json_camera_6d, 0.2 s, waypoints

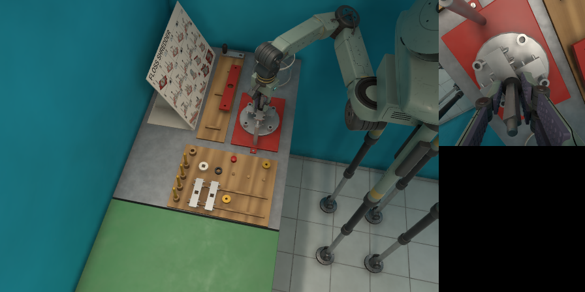R 157 -154 1403, 0 54 84, -74 -56 36, 26. Base. Camera 2009, 0 -54 -84
{"arm": {"position": [0.157, -0.154, 1.403], "rotation": [-0.668, 0.629, -0.398, -0.744, -0.563, 0.359], "gripper": 0.026}, "base": [0.000, 0.000, 0.000]}

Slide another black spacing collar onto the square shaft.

{"arm": {"position": [0.157, -0.154, 1.404], "rotation": [-0.667, 0.629, -0.398, -0.745, -0.562, 0.359], "gripper": 0.036}, "base": [0.000, 0.000, 0.000]}
